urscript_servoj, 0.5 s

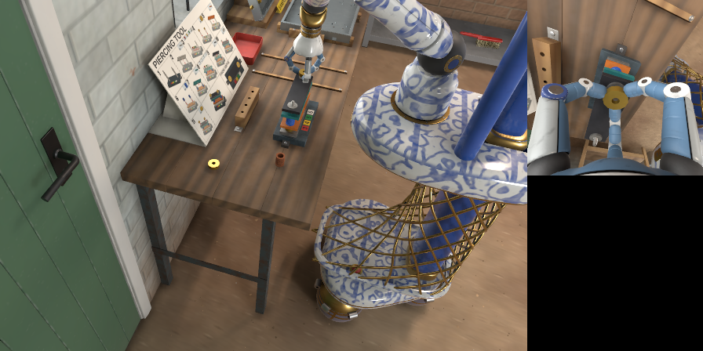R joints -35 50 -66 126 65 52 118, 406 -110 897, 1 2 -100, -98 19 0, 28, tips 0 -21 131, 20 10 132, -19 11 132. Torso joints 573. Base. Camera 231 1048 1745, 15 -64 -75, -96 -29 5
servoj([-0.6177, 0.8710, -1.1574, 2.2057, 1.1347, 0.9026, 2.0527])
rq_move(205)
set_thumb([0.000, -0.021, 0.131])
set_index([0.020, 0.010, 0.132])
set_middle([-0.019, 0.011, 0.132])
set_torso([0.573])
set_base([0.000, 0.000, 0.0000])

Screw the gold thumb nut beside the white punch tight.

servoj([-0.5851, 0.8180, -1.0974, 2.2118, 1.0831, 0.8498, 1.7234])
rq_move(189)
set_thumb([0.000, -0.026, 0.132])
set_index([0.025, 0.013, 0.132])
set_middle([-0.023, 0.014, 0.132])
set_base([0.000, 0.000, -0.0001])
